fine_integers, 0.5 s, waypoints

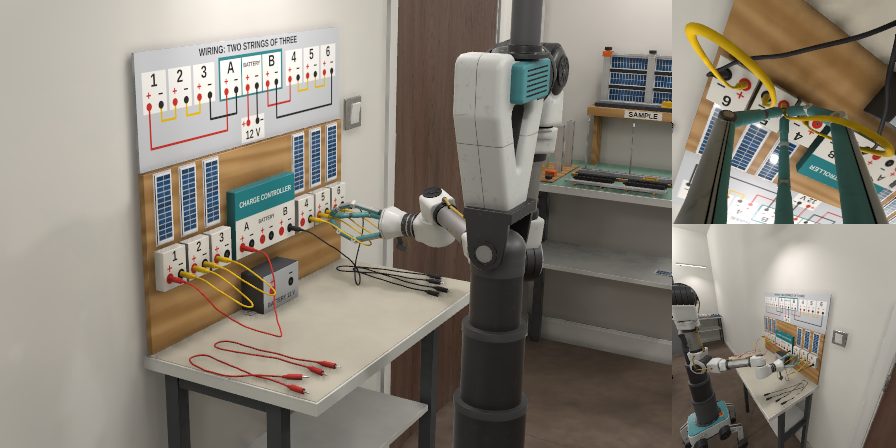R 610 -434 967, 100 0 -5, 0 100 0, 7, tips 0 -9 199, 10 6 199, -8 5 199. Base. Camera -625 1631 1631, 49 -83 -27, -86 -51 0
61022,-43379,96653,-2,16201,1,682,0,-913,19908,951,568,19947,-789,478,19908,0,0,0

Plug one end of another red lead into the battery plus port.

56876,-40090,98951,-3286,20754,1877,1861,0,-1509,19904,1406,846,19948,-1292,780,19900,-19,2,-2
